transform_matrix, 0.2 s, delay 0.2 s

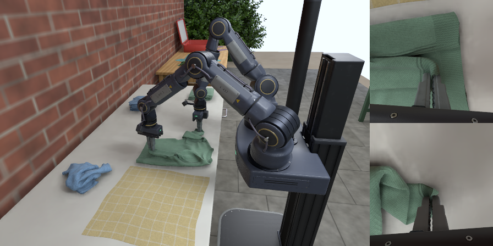R 370 -233 814, 1 0 -100, -17 -99 0, 3. L 569 13 835, 1 0 -100, 97 -25 1, 3. Base. Camera 225 930 1457, 17 -87 -46, -98 -18 -3
right matrix: 0.986 -0.169 0.005 0.370 -0.169 -0.986 -0.003 -0.233 0.006 0.002 -1.000 0.814; gripper: 0.003
left matrix: 0.254 0.967 0.008 0.569 0.967 -0.254 0.002 0.013 0.004 0.007 -1.000 0.835; gripper: 0.003
base: 0.000 0.000 0.000

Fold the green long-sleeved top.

right matrix: 0.986 -0.169 0.004 0.370 -0.169 -0.986 -0.002 -0.233 0.005 0.001 -1.000 0.812
left matrix: 0.254 0.967 -0.002 0.572 0.967 -0.254 0.003 0.013 0.002 -0.002 -1.000 0.829; gripper: 0.032
